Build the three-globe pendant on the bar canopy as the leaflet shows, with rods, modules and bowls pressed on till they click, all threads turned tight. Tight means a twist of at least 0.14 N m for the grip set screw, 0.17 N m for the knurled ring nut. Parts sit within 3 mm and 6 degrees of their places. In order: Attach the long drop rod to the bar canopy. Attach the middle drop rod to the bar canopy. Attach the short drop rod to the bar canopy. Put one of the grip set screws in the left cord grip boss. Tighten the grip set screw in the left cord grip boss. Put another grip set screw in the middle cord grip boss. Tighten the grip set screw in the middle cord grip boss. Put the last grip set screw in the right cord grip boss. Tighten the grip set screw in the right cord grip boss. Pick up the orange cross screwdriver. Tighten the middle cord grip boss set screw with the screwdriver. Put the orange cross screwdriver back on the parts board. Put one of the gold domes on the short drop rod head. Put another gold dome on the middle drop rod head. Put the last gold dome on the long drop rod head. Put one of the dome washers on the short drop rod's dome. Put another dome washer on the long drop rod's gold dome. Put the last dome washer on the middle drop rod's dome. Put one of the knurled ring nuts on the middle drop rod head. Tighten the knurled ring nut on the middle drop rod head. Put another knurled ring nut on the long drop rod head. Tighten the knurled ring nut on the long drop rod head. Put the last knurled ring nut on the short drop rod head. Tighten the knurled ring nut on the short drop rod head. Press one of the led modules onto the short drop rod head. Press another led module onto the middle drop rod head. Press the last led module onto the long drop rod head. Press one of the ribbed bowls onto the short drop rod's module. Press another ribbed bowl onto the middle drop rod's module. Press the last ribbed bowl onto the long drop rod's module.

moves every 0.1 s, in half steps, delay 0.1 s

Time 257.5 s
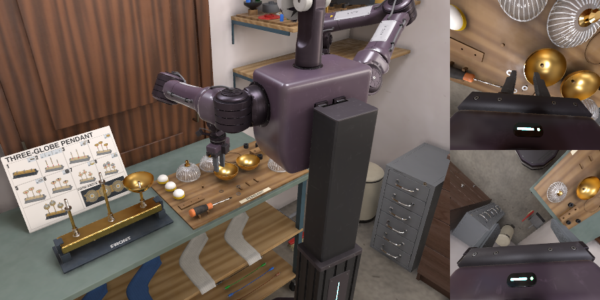C529 R596644623506600495400506504110e643556574 L486711586500600500553500585036e451601534

hold
L497498495
hold
hold
hold
L498514497502500499484
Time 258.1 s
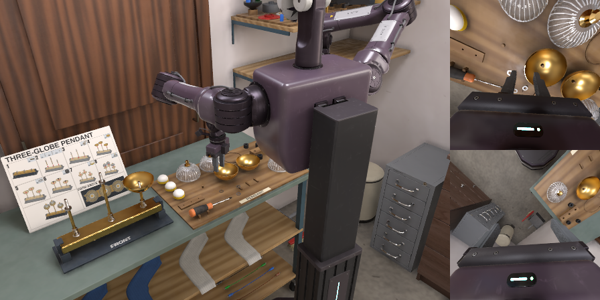C529 R596644623506600495400506504110e643556574 L485711586500600500553500585036e451601534

L498530497
L498536497
L498534497
L498528497
L501518497
